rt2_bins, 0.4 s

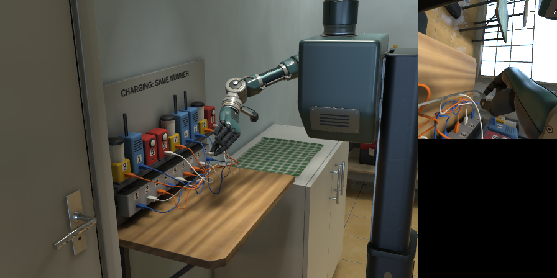R 428 -128 188, 45 51 -73, -75 67 1, 2, tips 15 35 124, 16 59 125, 7 45 64, -10 43 57, -22 41 52. Base. Camera -146 1043 625, 43 -85 -29, -90 -44 -3

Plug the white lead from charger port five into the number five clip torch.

0 138 158 129 125 130 116 255 128 128 128 128 128 128 128 128 128 128 128 128 128 128 128 128 128 128
